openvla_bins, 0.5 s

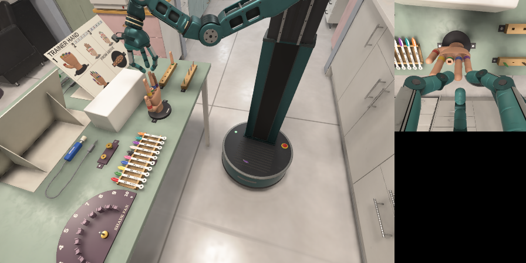R -203 -262 801, 16 63 76, 72 -60 35, 24, tips 0 -20 152, 17 10 152, -18 10 153. Base. Camera 1556, -7 -61 -79

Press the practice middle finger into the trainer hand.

135 69 169 130 124 131 41 128 128 128 128 128 128 128 128 128 128 128 128
